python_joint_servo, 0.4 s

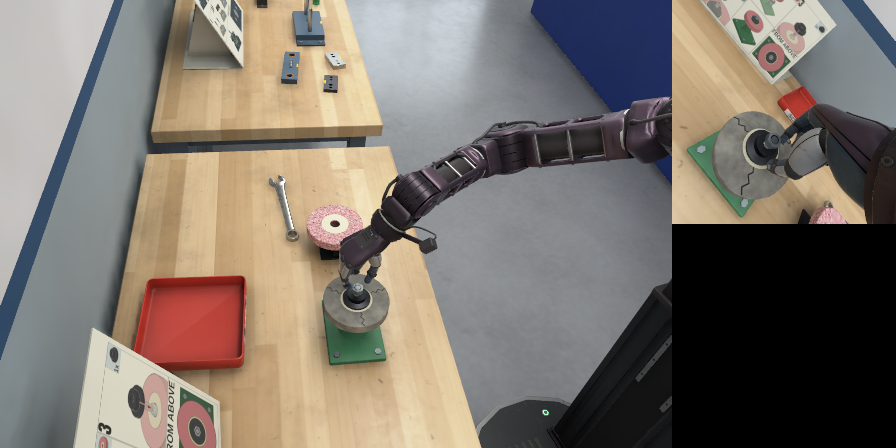R joints 38 46 -38 91 41 -65 27, 570 -267 139, 0 0 -100, 100 3 0, 16, tips 12 19 105, 13 58 105, 6 37 63, -8 33 56, -18 33 50. Torso joints 828. Base. Camera 864 322 940, -27 -65 -71, -94 33 5
arm.servo_j([0.668, 0.807, -0.660, 1.583, 0.718, -1.130, 0.463])
arm.gripper.move(0.016)
arm.move_thumb(0.012, 0.019, 0.105)
arm.move_index(0.013, 0.058, 0.105)
arm.move_middle(0.006, 0.037, 0.063)
arm.move_ring(-0.008, 0.033, 0.056)
arm.move_little(-0.018, 0.033, 0.050)
torso.move(0.828)
base.move(0.000, 0.000, 0.000)

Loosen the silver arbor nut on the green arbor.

arm.servo_j([0.692, 0.791, -0.698, 1.587, 0.701, -1.138, 0.499])
arm.gripper.move(0.015)
arm.move_thumb(0.012, 0.021, 0.105)
arm.move_index(0.013, 0.057, 0.105)
arm.move_middle(0.005, 0.037, 0.062)
arm.move_little(-0.018, 0.033, 0.051)
